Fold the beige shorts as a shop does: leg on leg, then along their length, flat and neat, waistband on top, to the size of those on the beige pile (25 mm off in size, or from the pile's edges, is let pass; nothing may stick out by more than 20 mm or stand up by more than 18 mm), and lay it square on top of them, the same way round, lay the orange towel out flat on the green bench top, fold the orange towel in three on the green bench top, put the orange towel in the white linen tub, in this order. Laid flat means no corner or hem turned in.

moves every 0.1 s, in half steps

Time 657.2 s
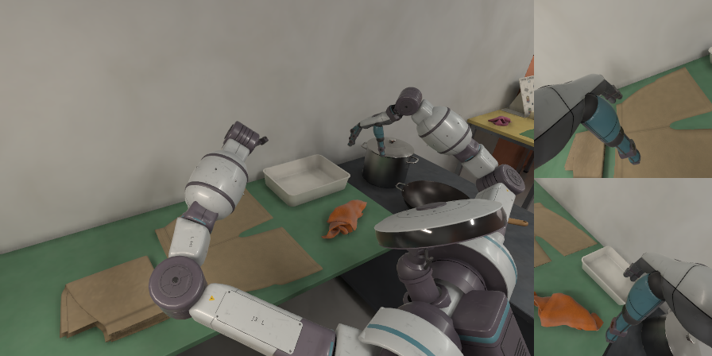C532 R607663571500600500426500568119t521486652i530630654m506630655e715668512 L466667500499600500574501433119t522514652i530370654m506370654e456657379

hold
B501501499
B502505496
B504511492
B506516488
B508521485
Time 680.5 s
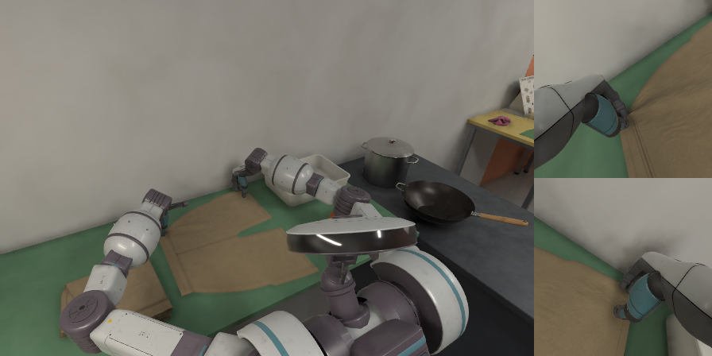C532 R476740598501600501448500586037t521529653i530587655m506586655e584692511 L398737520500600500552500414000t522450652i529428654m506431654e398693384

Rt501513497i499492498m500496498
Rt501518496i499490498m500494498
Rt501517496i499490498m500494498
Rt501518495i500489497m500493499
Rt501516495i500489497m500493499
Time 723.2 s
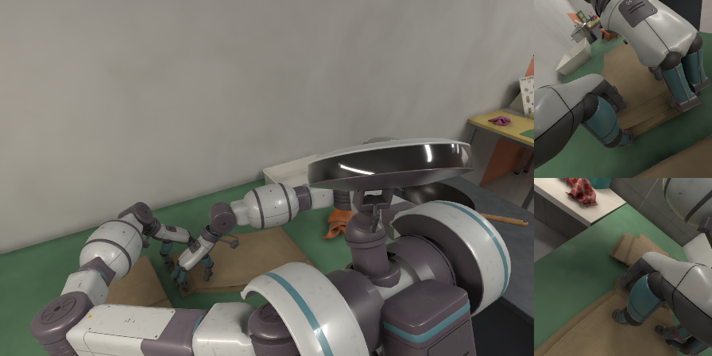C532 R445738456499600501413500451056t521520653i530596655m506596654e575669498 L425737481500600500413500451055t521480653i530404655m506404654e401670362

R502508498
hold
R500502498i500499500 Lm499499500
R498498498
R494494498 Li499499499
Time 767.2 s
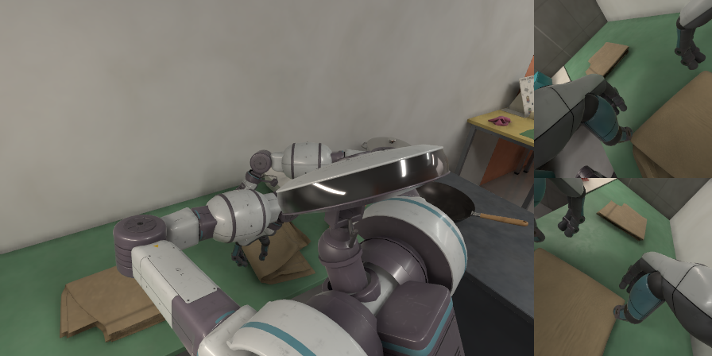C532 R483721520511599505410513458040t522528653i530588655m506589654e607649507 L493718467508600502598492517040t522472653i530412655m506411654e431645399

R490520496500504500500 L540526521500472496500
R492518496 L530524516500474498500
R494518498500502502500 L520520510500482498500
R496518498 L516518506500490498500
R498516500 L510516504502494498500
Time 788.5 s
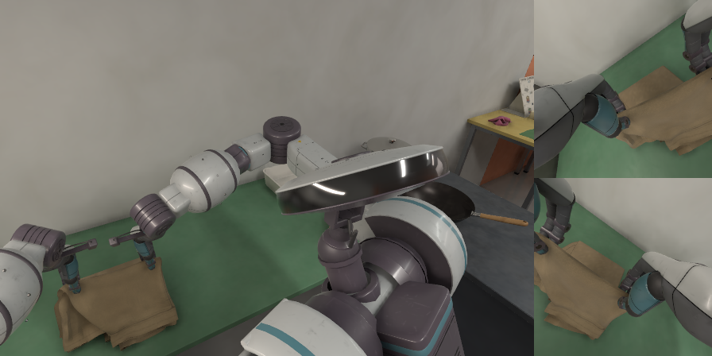C532 R418694434506599492449510585004t519547651i529571654m506573654e514618490 L374693410506599491551489415001t525450651i527427654m506429653e397616279

R477532540492500496500e510542512 L477530540492500496500
R477532540492500496500e510534510 L477532540492500496500
R477528542490500496500e510524508 L477530542492500496500
R477530542490500496500e510524508 L477530542492500496500
R477530542490500496500e510526508 L477530540492500496500
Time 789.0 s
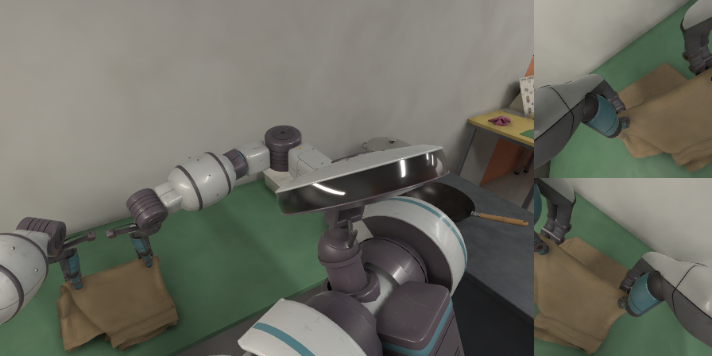C532 R412702444510598484450519585004t519547652i529571654m506573654e516627492 L368701420510598483550481415001t525450651i527427654m506429653e394616295

R477530542492500496500e508524506 L477528540492500496500
R477530540492500496500e502522502 L477528538492500496500
R479530538492500496500e502522502 L477528538492500496500
R479528538492498496500e498524500 L479530536492500496500
R479528538492498496500e500524500 L479528536492500496500
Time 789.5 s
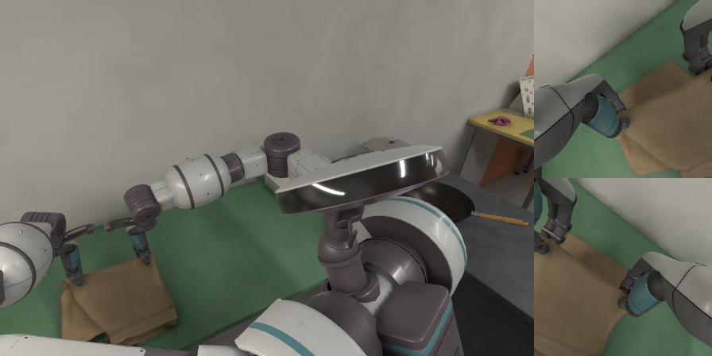C532 R407709453514596478451527583004t519547652i529571654m506573654e516632492 L363708429514596477549473417001t525450651i527427654m506429653e392620312

R479530538490500496500e496522498 L479528534492500496500
R479530538490500496500 L479528536492500496500
R479532536492500496500 L479530536492500498500
R477528536492500496500 L479530536492500498500
R477528536492502496500 L479528536492500496500
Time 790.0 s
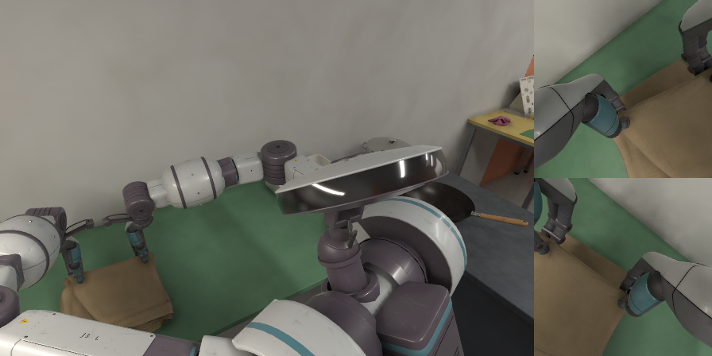C532 R401717462519593470452536580004t519547652i529571654m506573654e514639491 L358715438518593469547464420001t525450651i527427654m506429653e393625329

R479528536492502496500 L479528534492500496500
R481528534492500496500 L479526534492500496500e513524568
R481524534492500496500 L481528532492500498500e515522570
R482524530492500496500 L483524532494500498500e517522566
R482524528494500498500 L484524530494500498500
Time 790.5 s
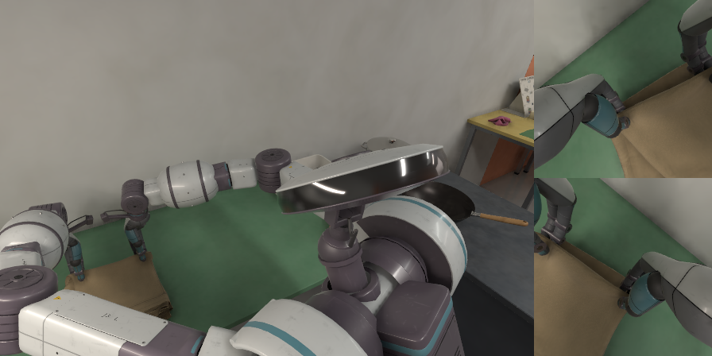C532 R396724471523590462454545577004t519547652i529571654m506573654e510644487 L352723447523590462546456423001t525450651i527427654m506429653e397632346

R484522526496500498500 L484522526494500498500
R486522524496500498500 L488522524
R486516522496500498500 L488516524496500498500
R490514520 L488514520
R490514518498500500500 L490516518496500500500
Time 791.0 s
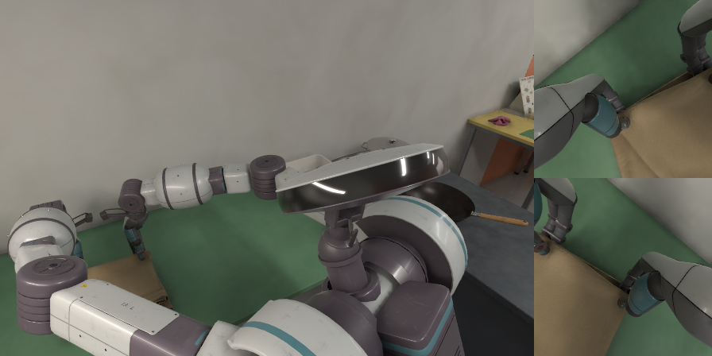C532 R393729477525588459455548575004t519547652i529571654m506573654e506648484 L349727453525588459545452425001t525450651i527427654m506429653e402639360

R490514516498500500500 L490514516
R490514514498502498500 L492512518498500500500
R492512514 L490510514
R494508510500500500500 L496510510
L498504504500500500500
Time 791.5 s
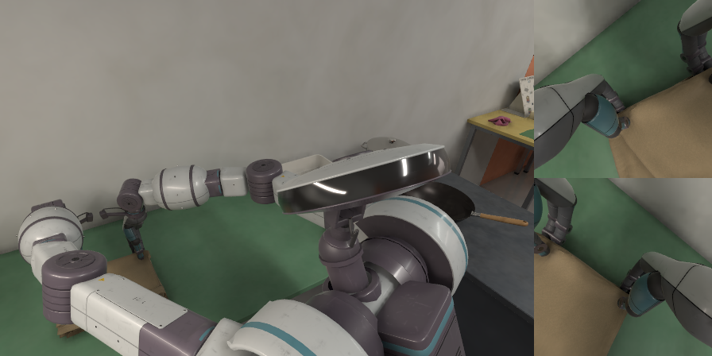C532 R391731480525587457456550575004t519547652i529570654m506572654e503650481 L347730455525587457545451425002t525450651i527427654m506429653e407644369

hold
hold
hold
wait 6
R506496492502500502500e510488512 L504494492502500502500
R512486482506500504500 L508484484506500504500
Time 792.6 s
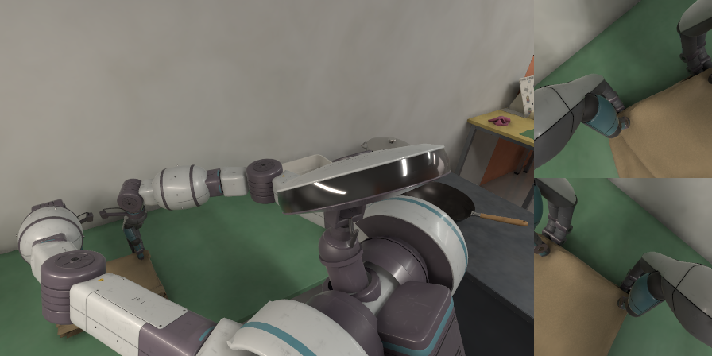C532 R391731479525587458455549575004t519547652i529570654m506572654e504650482 L347730455525587458545451425001t525450651i527427654m506429653e406643367

R516476474508500504500 L512476474508500504500m500508497
R518472470508500504500 L516472470508500504500e465458427
R520468470508500504500 L519468468510500504500t500475489e467456425
R522468470508500504500 L521466468510500504500e473456422
R523464464508500504500 L523464464510500504500i502522491
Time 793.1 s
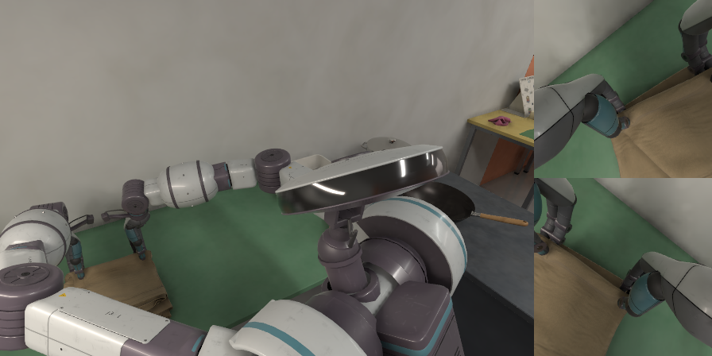C532 R395725473521591464453542578004t519547652i529570654m506572654e510644488 L351723449521591464546458422001t525450651i527427654m505430653e397632347

R525460462510500506500 L523460460510500504500
R527454456510500506500 L525454456510500504500
R531450452510500504500e518460514 L529448452512500506500m501508496
R533444451512500504500 L533444449512500506500e489458408
R535442449512500506500 L533442447512500506500e495456408
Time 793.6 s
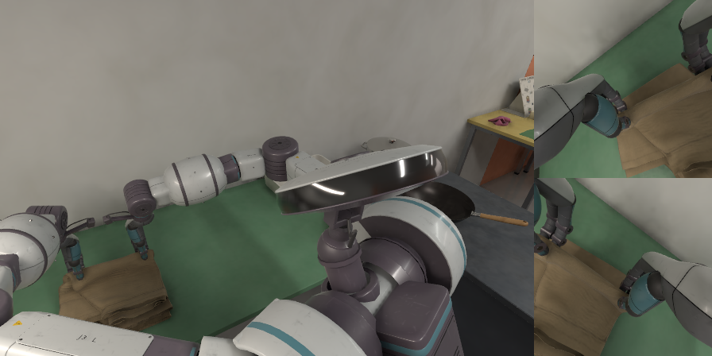C532 R402712461515595474451530582004t519547652i529571654m506572654e515634492 L359710437514595474549470418001t526450651i531427655m506430653e393622323

R535440447512500506500 L533440447512500504500
R535442447510500506500 L533442447510500504500
R533444447510500504500i500480491 L531442446510500504500
R533442449510500504500 L531442446510500504500e511476416
R531446448510500504500e496460494 L529446448510500504500
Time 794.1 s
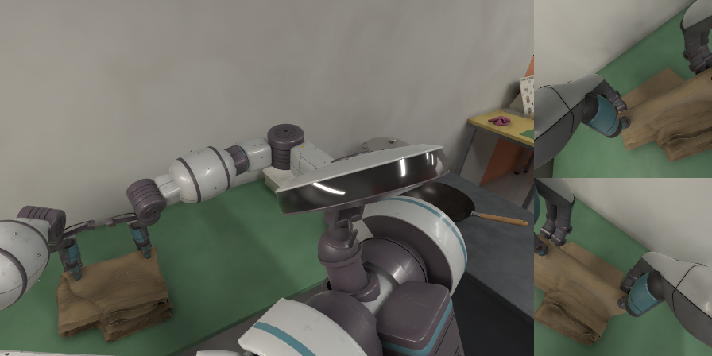C532 R411697448509598484450518585004t519547652i528571654m506573654e518625493 L367695424509598484550482415001t526450651i531427655m506430653e394614299

R531450452510500504500e500460496 L529450452508500504500
R529452456508500504500m501489495e496462492 L527450456508500504500
R527454458508500502500 L527454458508500504500
R525452458508500502500 L523452460508500504500
R525452460508500502500 L523452458508500504500
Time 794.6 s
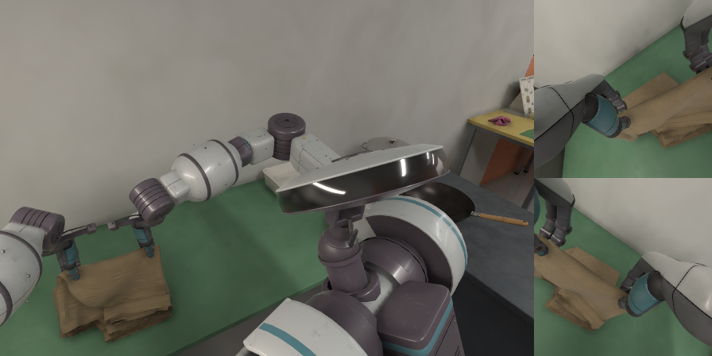C532 R418684437504600492449509586004t519547652i527571654m506573654e517615491 L374682412504600492551492414001t526450651i531427655m506430653e398611281

R525454460508500502500 L523452460508500504500
R525454462508500502500e492462488 L525456460506500504500
R525460464506500502500e494466490 L523458464506500504500
R525466466506500502500 L521464464506500502500
R523474466504500502500 L519470466
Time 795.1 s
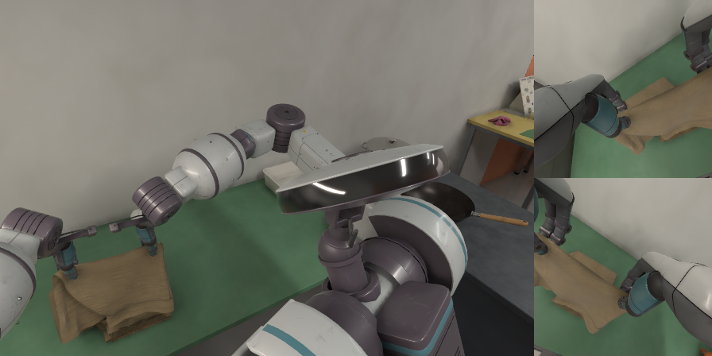C532 R424673427501600499449502586004t519547651i527571654m507573654e515607488 L380671403500600500551500414001t526450651i531427655m506429653e403612266

R521482466 L519482466502500500500
R518486470502500500500e492482490 L516488470
R518492472e496460486 L516492470
R520494472e496450480 L516494472
R520494472e498462486 L518494472e512502476
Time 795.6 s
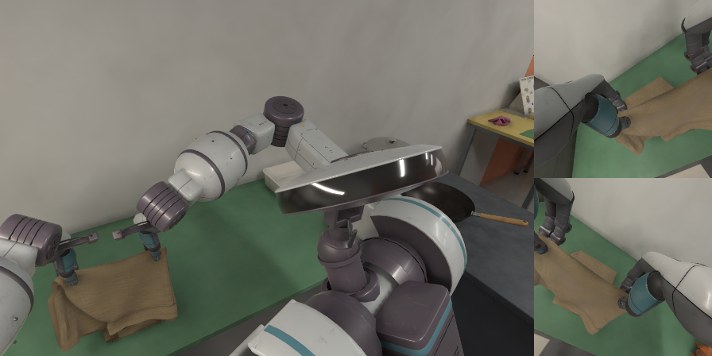C532 R429670419500600500449500586004t519547651i527571654m507573654e513600485 L385668395499600501551501414001t526450651i531427655m506429653e406615257

R518494474e496482492 L516496474
R516498478e492494492 L514498478
R510500488e496496496 L506502486
L500500496
hold
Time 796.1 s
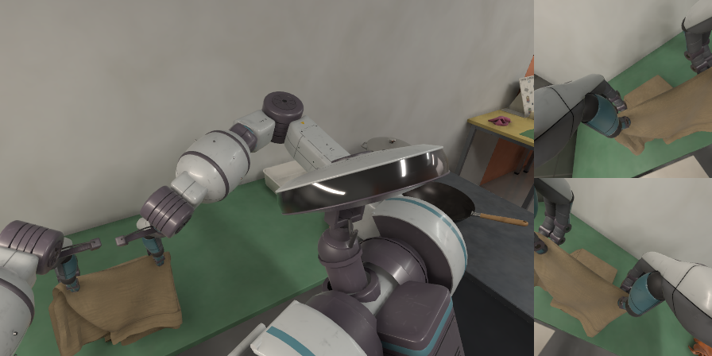C532 R432669414500600500449500586004t519547651i527571654m507573654e512597483 L389667390499600501551501414001t526450651i531427655m506429653e409615252

hold
hold
hold
hold
hold
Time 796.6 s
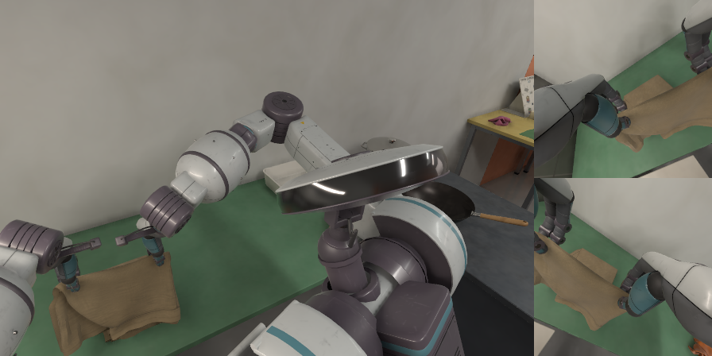C532 R432669414500600500449500586004t519547651i527571654m507573654e512597483 L389667390500600501551501414001t526450651i531427655m506429653e409615252

hold
hold
hold
hold
hold
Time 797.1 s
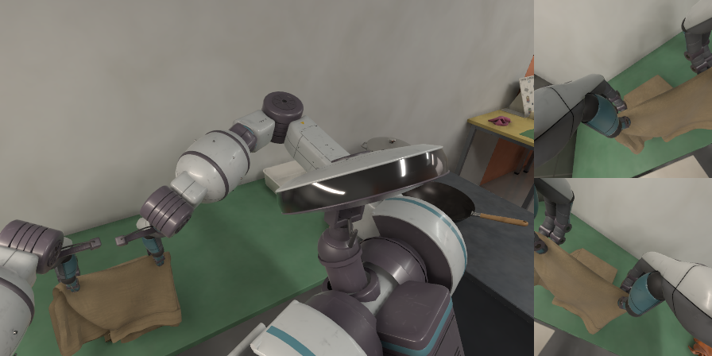C532 R432669414500600500449500586004t519547651i527571654m507573654e512597483 L389667390500600501551501414001t526450651i531427655m506429653e409615252

hold
hold
hold
hold
hold
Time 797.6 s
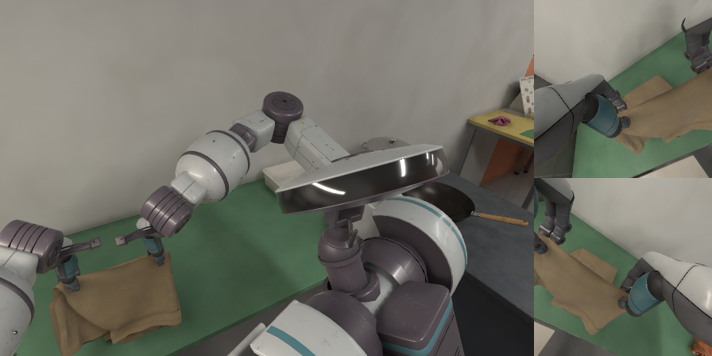C532 R432669414500600500449500586004t519547651i527571654m507573654e512597483 L389667390500600501551501414001t526450651i531427655m506429653e409615252

hold
hold
hold
hold
hold
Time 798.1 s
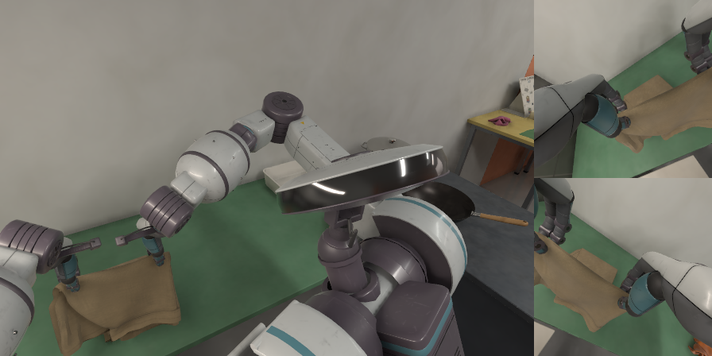C532 R432669414500600500449500586004t519547651i527571654m507573654e512597483 L389667390500600501551501414001t526450651i531427655m506429653e409615252

hold
hold
hold
hold
hold
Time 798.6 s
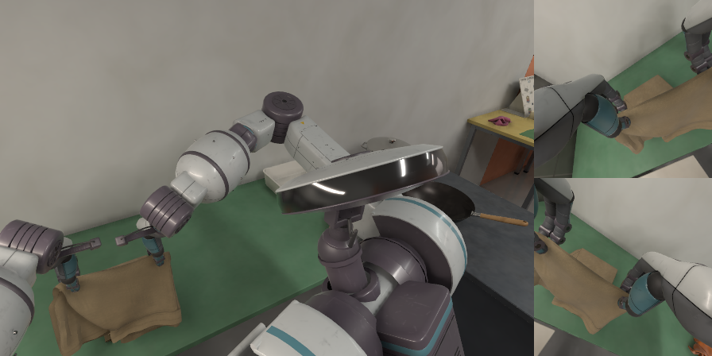C532 R432669414500600500449500586004t519547651i527571654m507573654e512597483 L389667390500600501551501414001t526450651i531427655m506429653e409615252

hold
hold
hold
R506512492 L504514492
R510524484 L508526484
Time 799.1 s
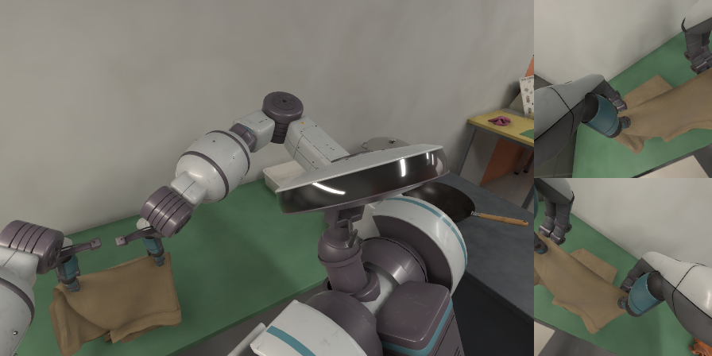C532 R432669414500600500449500586004t519547651i527571654m507573654e512598483 L389667390500600501551501414001t526450651i531427655m506429653e409616252

R510530482 L506532482
R506526488 L502528488
R504524496 L502526494
R502522502 L500524498
R498522508 L496522508
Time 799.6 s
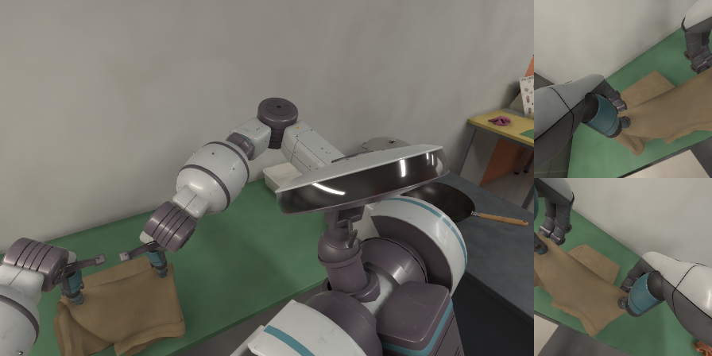C532 R434677411500600500449500586004t519547651i527571654m507573654e509602482 L390675387500600500551500414001t526450651i531427655m506429653e410619249

R492520516 L490518516
R486516526e510506510 L484516524
R481510534e514504512 L479514532e483486534
R477506538498500500500e518508516 L477508538498500500500
R477502542e520504516 L475502540
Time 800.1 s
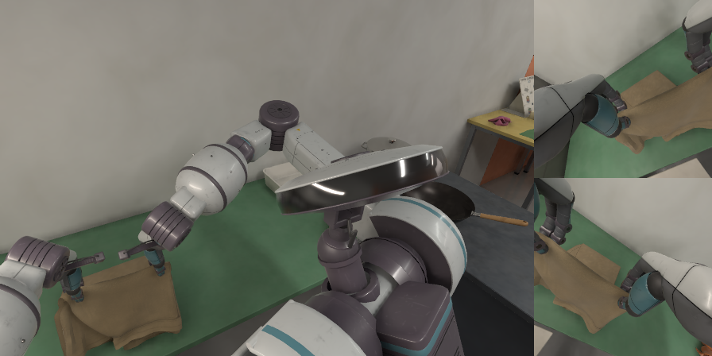C532 R431681416501600500449500586004t519547652i527571654m507573654e511604485 L387679392500600500551500414001t526450651i531427655m506429653e406617256

R475502546496500498500 L475502542496500500500
R473498548496500498500 L473498546496500498500
R473500546496500498500 L473500544496500498500
R475502540496500498500 L475502540496500498500
R481508534494500498500 L482510530494500498500e487484542
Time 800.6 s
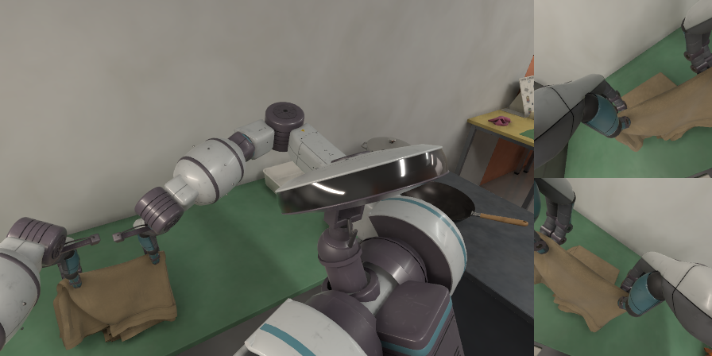C532 R424681428503600496449505586004t519547652i527571654m507573654e515607488 L380680404502600496551495414001t526450651i531427655m506430653e401613270

R486516526494500498500e510512510 L486516524494500498500
R488524524494500496500e508512508 L488524522494500498500
R486526524494500496500e506518508 L488528522494500498500
R486536526492500496500i502480492e506528510 L486538522494500496500
R482532530494500498500e508522510 L482530528494500496500
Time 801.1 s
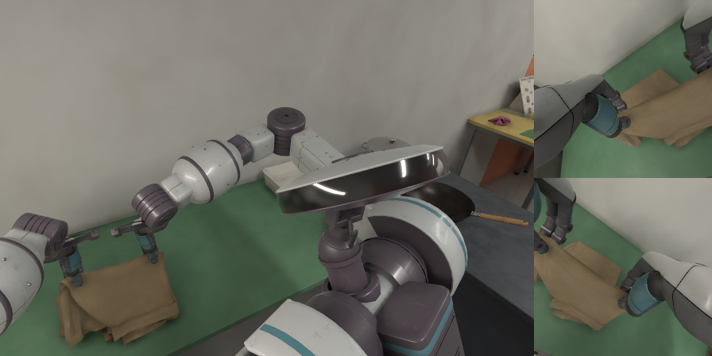C532 R421687434507599491449511585004t519547652i527571654m507573654e517612491 L377686410505599491551489414001t526450651i531428655m506430653e398611280

R481532534494500498500e508524510 L481534532494500496500
R481532534492500496500e506524508 L481534534494500496500
R479536536492500496500 L479534536492500498500
R477534538492500496500 L479534536492500498500
R477538538492500496500t505529488 L479536538494500496500
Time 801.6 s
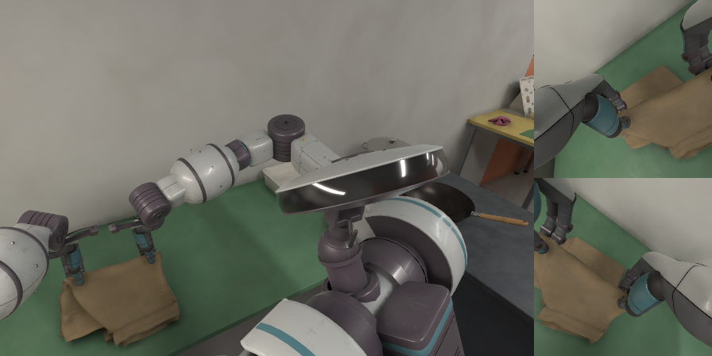C532 R416696442510598485450519584004t520547652i531570654m507573654e518619492 L372694418509598484550482415001t526450651i531428654m506430653e394613295

R477536538492502496500 L477538538494500496500
R475536538492502498500 L477536538492500496500
R477536538494500498500e500522502 L477536538492500496500
R477534538494500498500e498518500 L479534538492500496500
R479532536492500496500 L479532536494500498500
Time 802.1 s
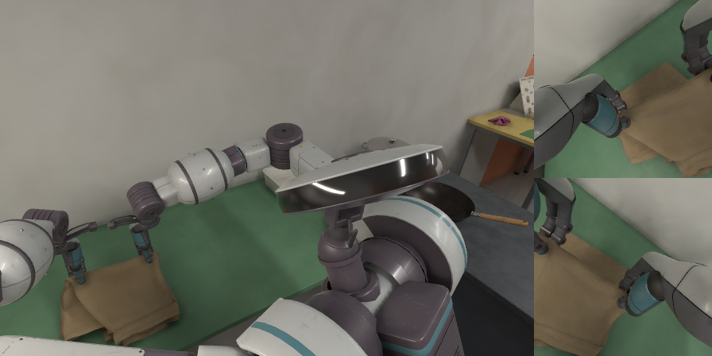C532 R410706452514596478451526583004t520547652i531570654m507573654e517626493 L366704428514596477549473417001t526450651i531428654m506430653e393617311

R479532534492500496500 L479532536494500498500
R477530536492500496500 L479532536494500496500
R477532536492500496500 L479532536492500496500
R477532536492500496500 L479532536492500496500e505518568
R479532536492500496500 L479532536492500496500e507520568
